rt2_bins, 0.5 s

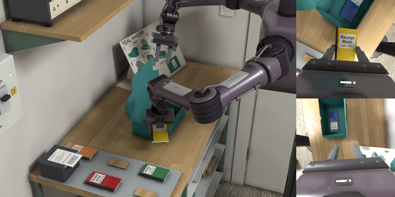R 587 -202 231, 5 43 -90, 99 -12 0, 45. L 483 184 114, 11 -32 -94, -94 -35 1, 67. Base. Camera 47 1624 1199, 27 -81 -53, -95 -31 -1

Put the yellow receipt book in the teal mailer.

0 128 128 128 128 128 128 152 154 38 126 129 128 64 121 128 128 128
